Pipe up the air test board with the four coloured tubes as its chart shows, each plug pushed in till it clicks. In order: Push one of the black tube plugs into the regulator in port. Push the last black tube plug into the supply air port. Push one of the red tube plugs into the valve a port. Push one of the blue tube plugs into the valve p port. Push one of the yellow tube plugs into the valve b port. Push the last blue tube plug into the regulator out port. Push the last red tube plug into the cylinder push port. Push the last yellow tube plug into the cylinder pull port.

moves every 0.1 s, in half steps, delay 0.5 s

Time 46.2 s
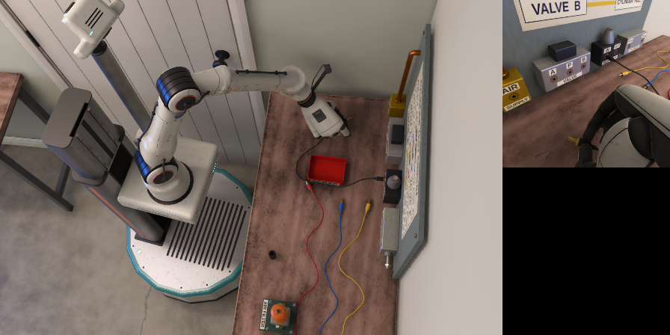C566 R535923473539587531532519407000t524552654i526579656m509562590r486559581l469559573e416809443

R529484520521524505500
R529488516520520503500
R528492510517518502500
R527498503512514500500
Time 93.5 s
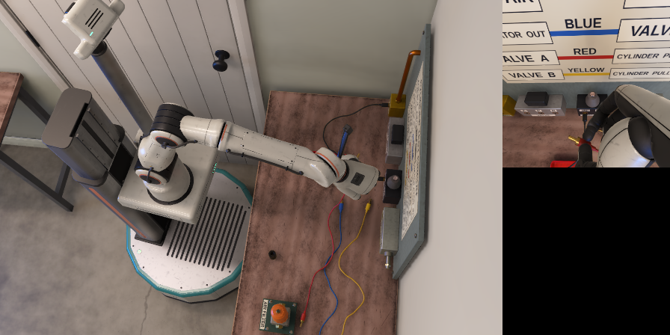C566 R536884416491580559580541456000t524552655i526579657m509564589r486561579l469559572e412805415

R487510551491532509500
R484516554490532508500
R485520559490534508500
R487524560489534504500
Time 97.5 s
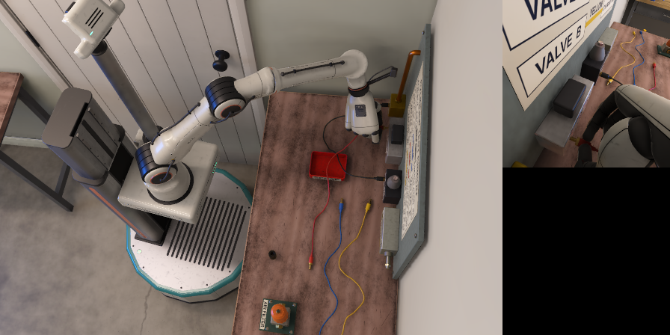C566 R562916459535592515489520403000t524551655i526578657m509564589r486561579l469559572e443831448

R514496497t503520490i504481488
R515496498
R517496498t504520490
R519496497
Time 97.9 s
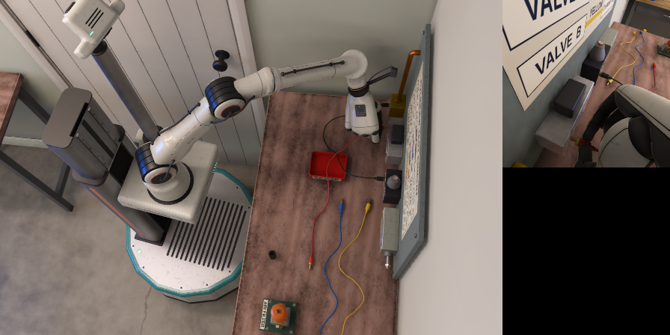C566 R562916459535592515488520403000t524552655i526579657m509564589r485561579l469559572e443831448

R517496498
R515494498
hold
hold
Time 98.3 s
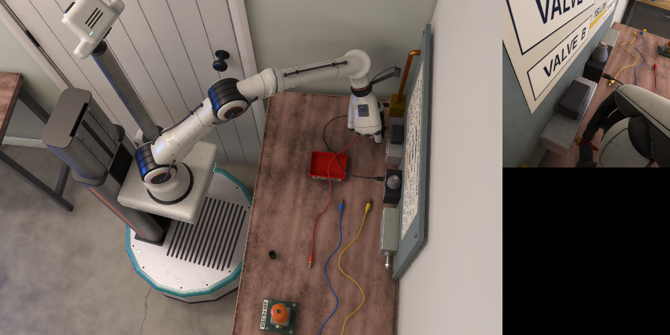C566 R564916459535592515488520403000t522552655i526579657m509564589r485561579l469559572e445834448

R508494498
R501496497
R496496497
R495496498
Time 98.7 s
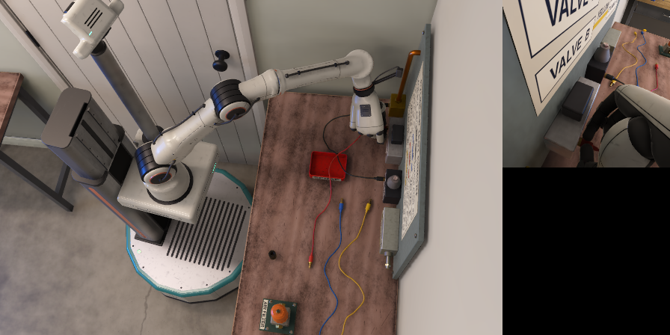C566 R566916459535592515488520403000t521553654i526579657m509564589r485561579l469559572e446835448

R495496498
Rt505519489
hold
hold
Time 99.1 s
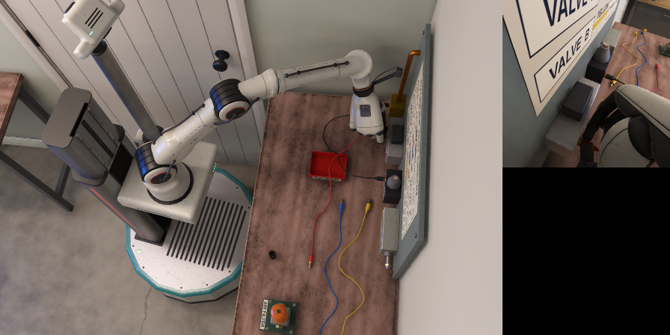C566 R565916459536592515488520403000t522552655i526579658m509564589r485561579l469559572e446834448

Rt503513493i502487492
Rt500503499i500497499l500501500
Rt500499500i500501500l500500501
Rt500498500i500502500l500499500
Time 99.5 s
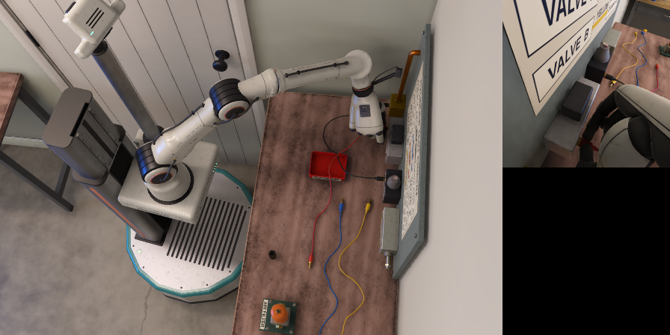C566 R565916459535592515488520403000t523552655i527579657m509564589r485561579l469559572e445834448

Rt500498500i500502500l501499500
Rt500497500i500503500l501500500
Rt500493500i499508500m500499504r500499502l501500502
Rt502492500i499509499m500499508r501495505l502497504
R497498499t502496500i499506499m500499508r500499507l501497507
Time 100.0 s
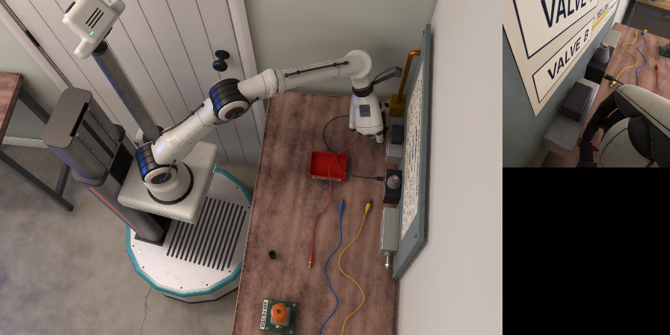C566 R565916459535592515489520403001t522550655i526581658m509564589r485561579l468559572e445833448

Rm499500509r500499505l501499504
Rm499500508r500499509l501498504
Rm500499507l501498504
R495492498m500500503r500498505
R487478498m500499502r500500502l501500503
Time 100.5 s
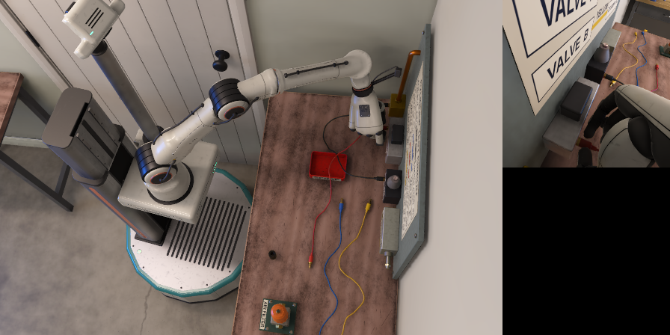C566 R565916459535592515489520403011t523543655i525589657m509563594r486558583l469557575e445833448

R478462494m500500501
R471450480501496502500l501501502
R466446464504490503500
R467448448506480506500l500501501
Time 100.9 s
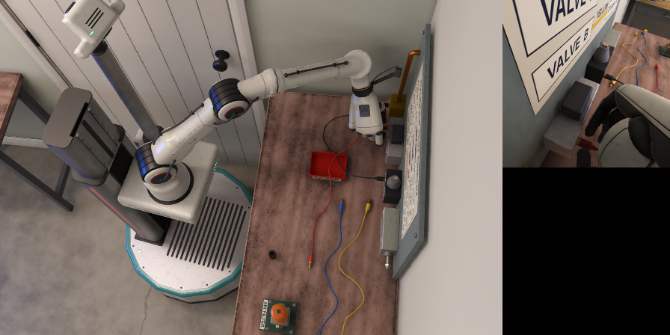C566 R565916459535592515489520403011t524544655i525590657m509562604r486557593l469554582e445833448

R467454440507470508500
R467464436508466510500
R466470434508466510500
R468478433507466508500
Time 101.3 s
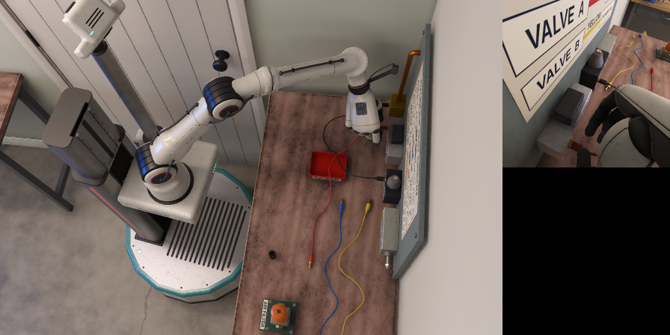C566 R560908456535592517491521403011t524544655i525590657m509562605r486557593l470555584e438824444

R469484435504466507500
R468490433504466507500
R468494433503464505500
R467500432499464503500
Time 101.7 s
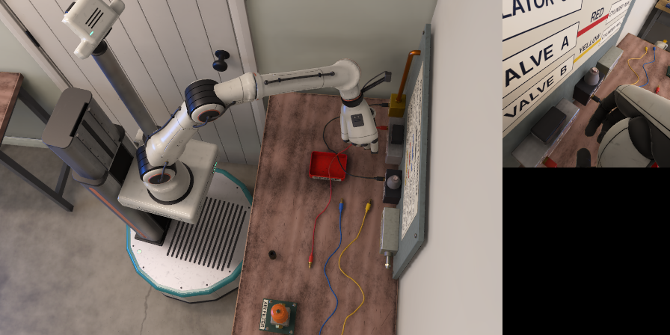C566 R552899442522593530514527405011t524544655i525590657m509562605r486557593l470555584e428813434

R468504433498464501500
R468510433498464496500
R469516432499466494500
R469520435499466489500
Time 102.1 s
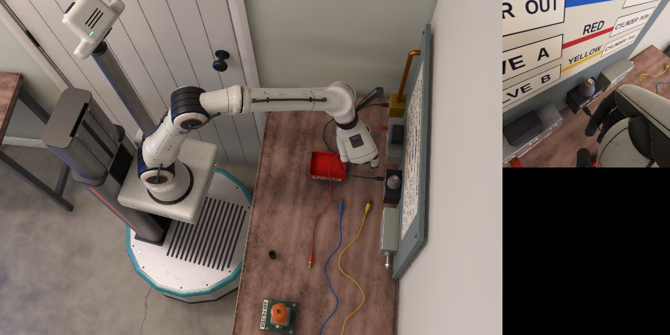C566 R545897430510592537535532412011t524544655i525590657m509562605r486557593l470555585e420808426

R470524437499466487500
R469528440501468486500
R472530445502470483500
R475532450502472483500
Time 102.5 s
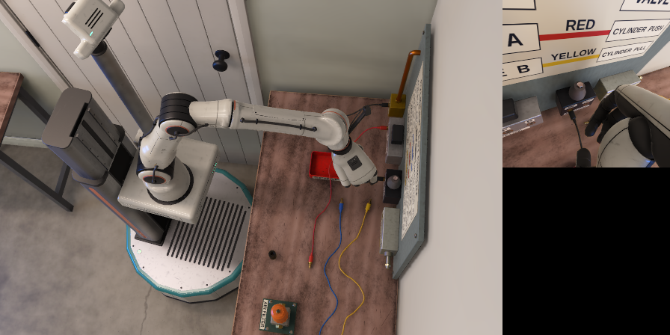C566 R538899416500593538558531425011t524544655i525590657m509562605r486557593l470555585e414805420

R478532455502476483500
R478534460504476482500
R480536463506476483500
R482536464508478482500
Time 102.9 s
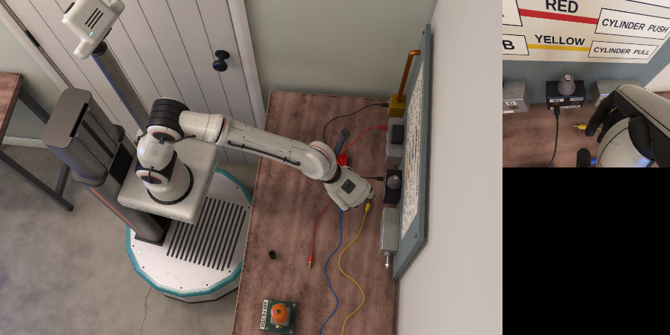C566 R532905402499592538578525443011t524544655i525590657m509562605r486557593l470556585e409803415

R484540468508478482500
R485540472509478484500
R487538480509478484500
R491534489508482486500
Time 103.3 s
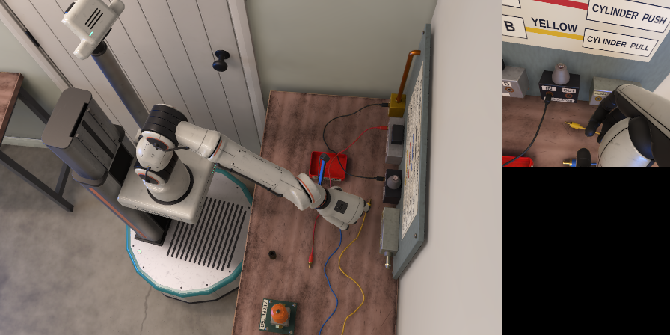C566 R528913393503591541591515460011t524544655i525590657m509562605r486557593l470556585e409804410

R496530500507490492500
R498526505503496496500
R499514507
hold
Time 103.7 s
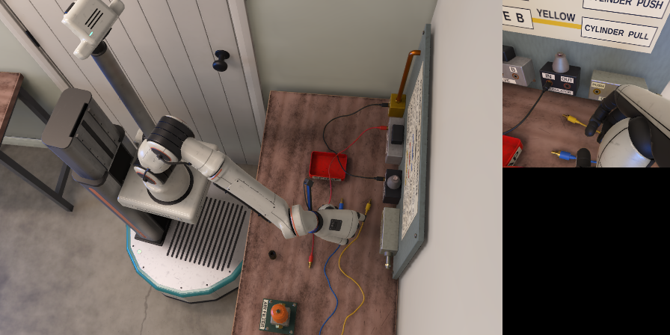C566 R524922386507587548598504479011t524544655i525590657m509562605r486557593l470556585e414808401

hold
R497498504
R501504518
R505512534
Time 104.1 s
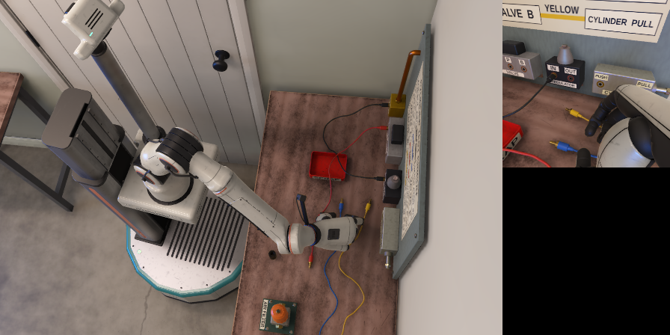C566 R524928386508586551599501484011t524544655i525590657m509562605r486557593l470556585e418811398

R508522544
R506526544
R503528530
R500524512
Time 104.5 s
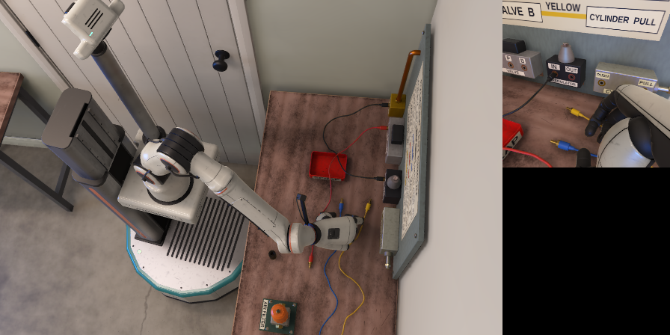C566 R524928387508586551599501484011t524544655i525590657m509562605r486557593l470556585e418811399

R498514501
hold
hold
Rt500503500i500497500
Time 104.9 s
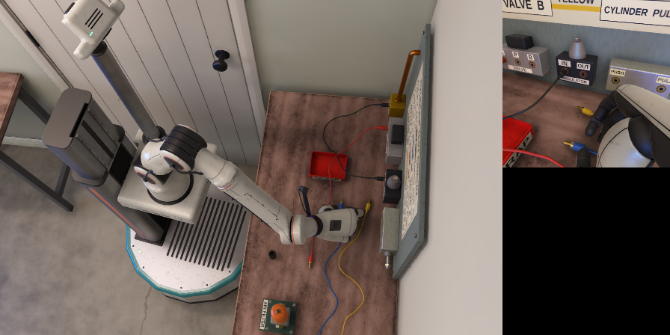C566 R526933396507586551599501484011t524544655i525590657m509562605r486557593l470556585e420812401

Rt500505500i500495500
Ri500495500
Rt500503500i500495500
Rt500502500i501494500
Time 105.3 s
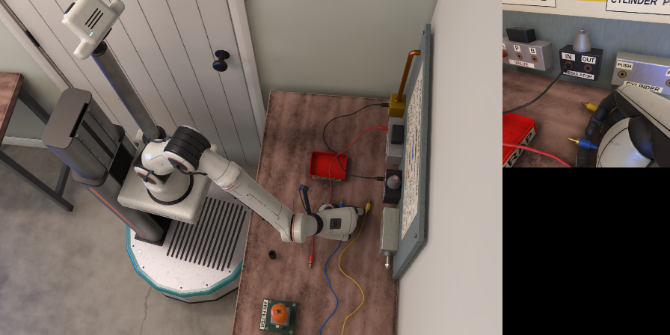C566 R526936397507586551599501484011t524544655i525590657m509562605r486557593l470556585e421812400

Rt500503500
Rt500503500i501494500
R498498501t500499499i500499499
Rt501507497i501492496m500500498r500500498l501500498
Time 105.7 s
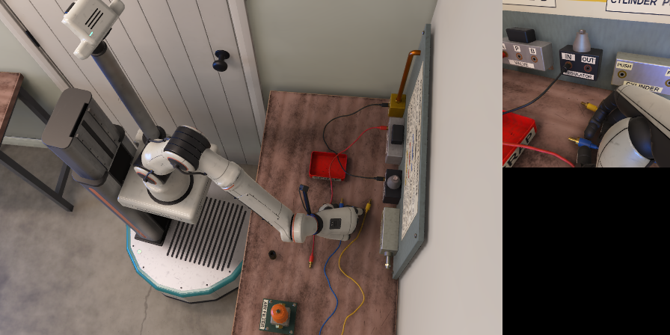C566 R526936397507586551599501484004t524548655i525585657m509562605r486557593l470556585e421812400

Rt502515492i503485491m500499495r500500496l501500496
R498496501t503521490i504480489r500500496
R498480501499500498500m500500495r500500496l501501496
R497462504500500496500m500500495r500500496l501501496
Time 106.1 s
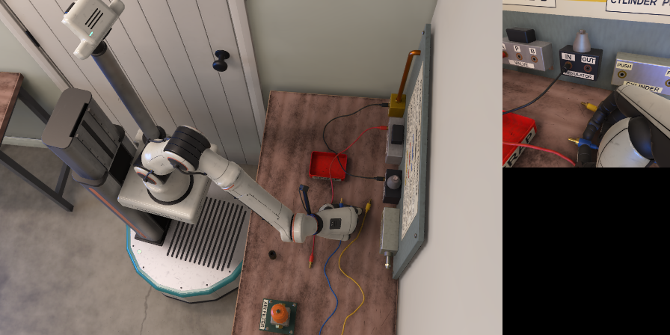C566 R526936397508586551599501484000t524550655i526580658m509562605r486557593l470556585e421812400

R498450508505504502500r500501496
R501450513513508511500m500500496r500501496l500501497
R503450519517512518500m500500496r500501496l500501497
R502452524519514522500
